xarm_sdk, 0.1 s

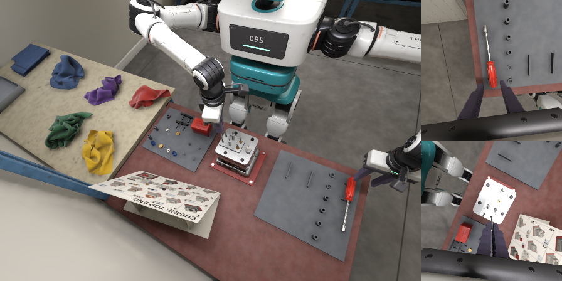R 432 -13 272, 0 0 -100, 95 30 0, 5. L 342 507 122, 0 0 -100, 5 -100 0, 44. Base. Camera 724 209 866, -35 -34 -88, -47 87 -15
right.set_servo_cartesian([432.0, -12.6, 272.1, -179.8, 0.0, 107.7])
right.set_gripper_position(31)
left.set_servo_cartesian([341.7, 506.8, 121.7, 179.9, -0.1, 3.0])
left.set_gripper_position(291)
base.move(0.0, 0.0, 0.0)

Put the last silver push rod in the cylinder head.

right.set_servo_cartesian([431.7, -13.3, 246.9, -179.8, 0.0, 107.7])
right.set_gripper_position(0)
left.set_servo_cartesian([341.8, 506.7, 121.7, 179.9, -0.1, 3.0])
base.move(0.0, 0.1, 0.0)
